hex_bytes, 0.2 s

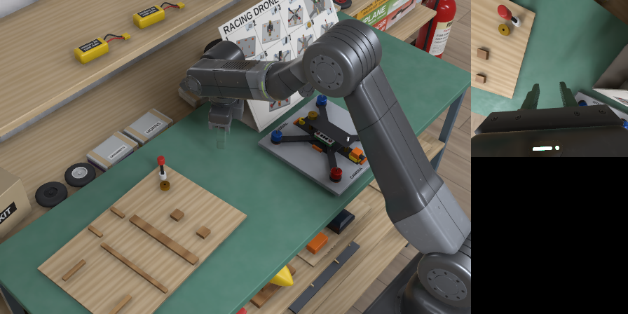R -20 1034 1046, 0 100 0, 19 0 98, 41. Base. Camera 2004, 1 73 69, 100 -1 0

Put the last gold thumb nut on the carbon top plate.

95E6FB7FF8027F5461A13800800800
